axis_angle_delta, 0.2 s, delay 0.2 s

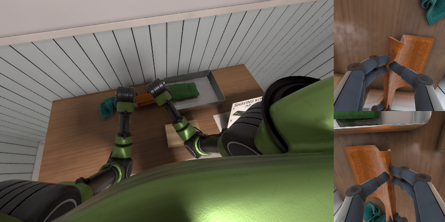R 510 -79 138, 1 0 -100, -100 4 -1, 0, tips 0 -8 142, 12 8 145, -12 8 144. L 516 64 139, 0 0 -100, 100 -4 0, 0, tips 0 7 142, 12 -8 145, -12 -9 144. Base. Camera 92 -19 835, 41 -13 -90, -31 -95 0

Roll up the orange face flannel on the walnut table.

right position: -1.3 0.0 8.0; rotation: 0.05 -0.72 0.69 2.1; thumb: 0.0 1.4 -0.7; index: 0.0 -1.2 -0.5; middle: 0.0 -1.0 -0.4
left position: -1.7 0.1 7.9; rotation: 0.03 -0.71 0.70 2.2; thumb: 0.0 -1.3 -0.6; index: 0.0 1.0 -0.4; middle: 0.0 1.0 -0.4
base: 0.0 0.0 0.0
